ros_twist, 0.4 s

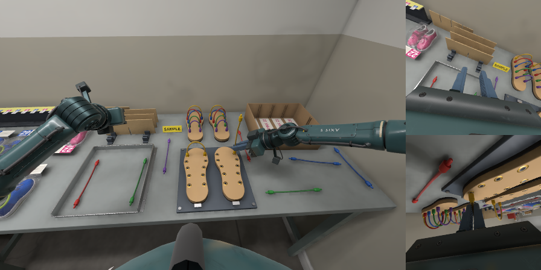R 559 -175 74, 40 65 -64, -86 52 -1, 5. L 581 268 214, 76 12 -63, 17 -98 2, 30. Base. Camera 113 -6 539, 75 -5 -66, -7 -100 0

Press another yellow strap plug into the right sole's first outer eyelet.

right_twist: {linear: {x: -0.007, y: 0.002, z: -0.068}, angular: {x: -0.04, y: 0.05, z: 0.02}}
right_gripper: {position: 0.000}
left_twist: {linear: {x: 0.000, y: 0.000, z: 0.000}, angular: {x: 0.00, y: 0.00, z: 0.00}}
left_gripper: {position: 0.030}
cmd_vel: {linear: {x: 0.000, y: 0.000}, angular: {z: 0.000}}
